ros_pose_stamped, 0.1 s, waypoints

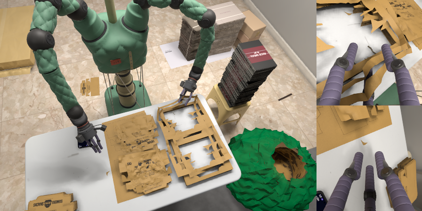R 665 -257 899, 66 21 -72, 69 23 69, 23. L 475 311 811, 64 -64 -43, -20 -67 71, 44. Camera 1064 -86 1989, -45 18 -87, 30 95 4
right_pose: {position: {x: 0.6652, y: -0.2570, z: 0.8987}, orientation: {x: 0.546, y: 0.752, z: 0.299, w: 0.219}}
right_gripper: {position: 0.0233}
left_pose: {position: {x: 0.4754, y: 0.3114, z: 0.8108}, orientation: {x: 0.844, y: 0.052, z: 0.354, w: 0.400}}
left_gripper: {position: 0.0442}

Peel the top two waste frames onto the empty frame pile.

right_pose: {position: {x: 0.6651, y: -0.2573, z: 0.8985}, orientation: {x: 0.545, y: 0.751, z: 0.300, w: 0.220}}
left_pose: {position: {x: 0.4311, y: 0.3456, z: 0.8108}, orientation: {x: 0.842, y: 0.050, z: 0.358, w: 0.401}}
left_gripper: {position: 0.0469}
